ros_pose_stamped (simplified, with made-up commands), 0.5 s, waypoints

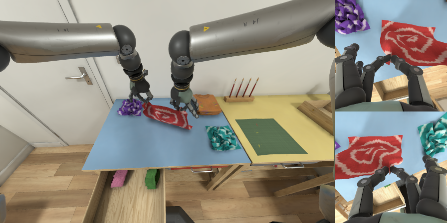R 548 -79 1040, 22 -9 -97, -36 -93 0, 0, tips 0 -13 146, 23 76 145, 0 4 148, -23 84 143. L 618 105 1040, 21 -8 -97, -36 -93 0, 0, tips 0 8 145, 23 -77 145, 0 -7 147, -23 -77 146. Base. Camera 138 -2 1410, 72 -2 -69, -3 -100 0
right_pose: {position: {x: 0.5481, y: -0.0786, z: 1.0403}, orientation: {x: 0.975, y: -0.184, z: 0.119, w: 0.022}}
right_gripper: {position: 0.0000}
right_thumb: {thumb_x: 0.0000, thumb_y: -0.0135, thumb_z: 0.1459}
right_index: {index_x: 0.0230, index_y: 0.0764, index_z: 0.1454}
right_middle: {middle_x: 0.0000, middle_y: 0.0040, middle_z: 0.1477}
right_ring: {ring_x: -0.0230, ring_y: 0.0839, ring_z: 0.1432}
left_pose: {position: {x: 0.6184, y: 0.1050, z: 1.0400}, orientation: {x: 0.976, y: -0.184, z: 0.114, w: 0.021}}
left_gripper: {position: 0.0000}
left_thumb: {thumb_x: 0.0000, thumb_y: 0.0079, thumb_z: 0.1445}
left_index: {index_x: 0.0230, index_y: -0.0774, index_z: 0.1451}
left_middle: {middle_x: 0.0000, middle_y: -0.0068, middle_z: 0.1474}
left_ring: {ring_x: -0.0230, ring_y: -0.0768, ring_z: 0.1456}
base: {forward: 0.0000, left: 0.0000, turn_left: 0.000}

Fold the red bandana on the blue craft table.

right_pose: {position: {x: 0.4878, y: -0.0575, z: 1.0880}, orientation: {x: 0.970, y: -0.219, z: 0.101, w: 0.025}}
right_thumb: {thumb_x: 0.0000, thumb_y: 0.0045, thumb_z: 0.1379}
right_index: {index_x: 0.0230, index_y: 0.0770, index_z: 0.1448}
right_middle: {middle_x: 0.0000, middle_y: -0.0210, middle_z: 0.1327}
right_ring: {ring_x: -0.0230, ring_y: 0.0883, ring_z: 0.1400}
left_pose: {position: {x: 0.5731, y: 0.1209, z: 1.0885}, orientation: {x: 0.970, y: -0.220, z: 0.100, w: 0.024}}
left_thumb: {thumb_x: 0.0000, thumb_y: -0.0070, thumb_z: 0.1377}
left_index: {index_x: 0.0230, index_y: -0.0774, index_z: 0.1450}
left_middle: {middle_x: 0.0000, middle_y: 0.0181, middle_z: 0.1335}
left_ring: {ring_x: -0.0230, ring_y: -0.0761, ring_z: 0.1455}
